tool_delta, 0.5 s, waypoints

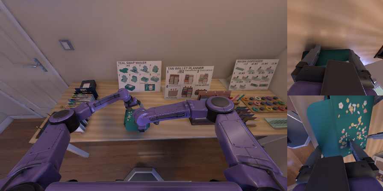R -11 638 305, -1 96 27, -2 -27 96, 94. L -56 670 452, 41 91 1, 91 -41 3, 94. Base. Head 0 48. Camera 713, 0 74 67, 100 0 0

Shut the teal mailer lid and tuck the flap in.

R500506502496500500499 L500500500 B500500500 E500500
